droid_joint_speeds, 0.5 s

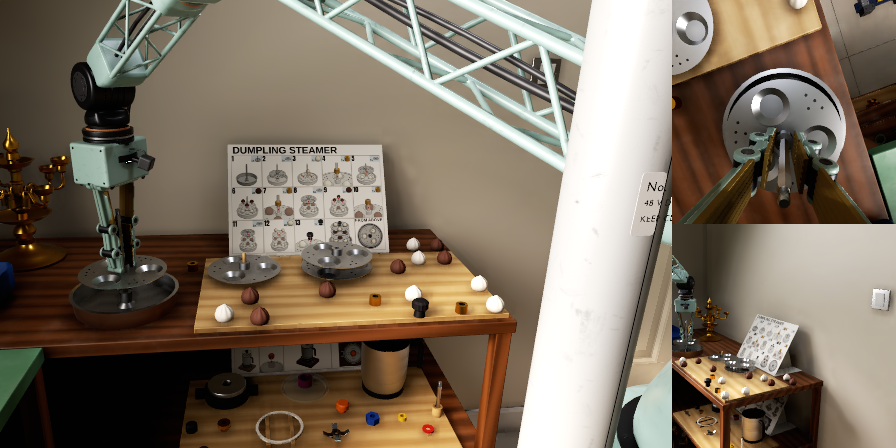R joints -40 62 60 0 57 -21, 812 648 110, 0 0 -100, -88 48 0, 23. Torso joints 155. Camera -272 401 546, 93 -16 -32, -16 -99 3

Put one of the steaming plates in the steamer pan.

[0.00, 0.06, 0.01, 0.00, -0.07, 0.00, 0.92, 0.000]
